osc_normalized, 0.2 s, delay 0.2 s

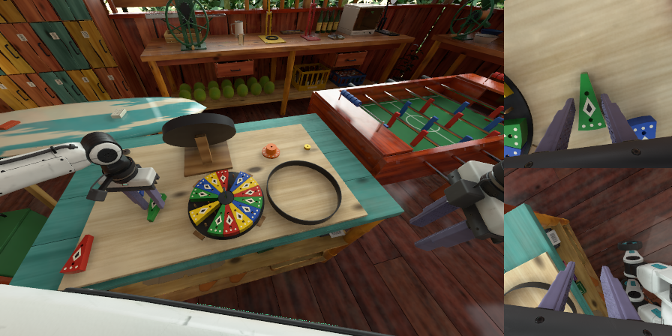R 329 -349 183, 0 0 -100, -96 27 0, 45. L 390 380 43, 0 0 -100, -18 98 0, 45. Base. Head 7 49. Camera 148 9 559, 65 8 -75, 12 -99 0

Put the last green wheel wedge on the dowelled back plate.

[0.000, 0.000, 0.000, 0.000, 0.000, 0.000, 0.30, 0.000, 0.000, 0.000, -0.001, 0.007, 0.000, 0.99, 0.000, 0.000, 0.000, 0.000, 0.000]
